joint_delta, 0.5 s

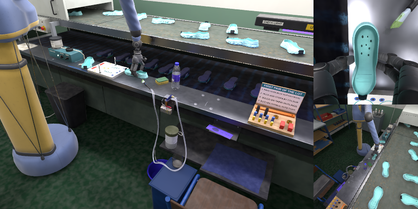R joints 22 94 -87 89 -25 5 -64, 253 -880 777, 0 1 -100, -88 47 0, 55, tips 0 -39 168, 15 38 169, -15 38 170. Torso joints 913. Base. Camera -1419 -1101 1562, 83 3 -55, 4 -100 1

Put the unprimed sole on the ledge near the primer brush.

R500500500500501499501502t500499503i500502503m500502503 B500500500
